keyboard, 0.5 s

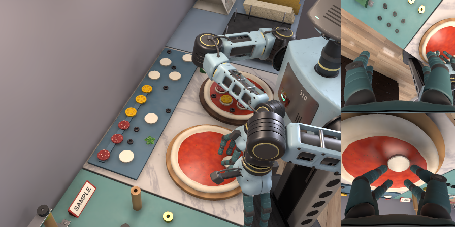R 198 911 651, -42 91 -6, 14 0 -99, 46, tips 18 -29 131, 19 33 131, -19 20 130, -19 -20 130. L 178 697 389, 0 100 0, -22 0 98, 112, tips 19 66 131, 19 -66 131, -19 -66 131, -19 66 131. Base. Camera 964, 1 73 68, 100 -2 0

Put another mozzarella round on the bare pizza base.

R> a56 r17 w3 q3 z11 thumb 0 -5 0 index 0 2 0 middle 0 13 1 ring 0 -13 1
